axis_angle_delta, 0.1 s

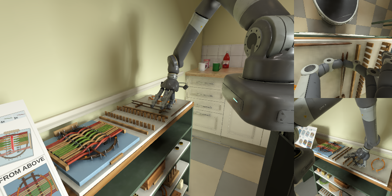R 384 -344 45, 15 34 -93, 37 85 38, 0, tips 0 -13 158, 30 115 165, 0 9 161, -30 113 166. Base. Camera 309 518 390, 20 -93 -31, -98 -20 -4

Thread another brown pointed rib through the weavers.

position: 0.1 0.4 2.6; thumb: 0.0 0.7 -0.4; index: 0.0 -0.7 0.5; middle: 0.0 -1.0 -0.6; ring: 0.0 -0.6 0.3
base: 0.0 0.0 0.0
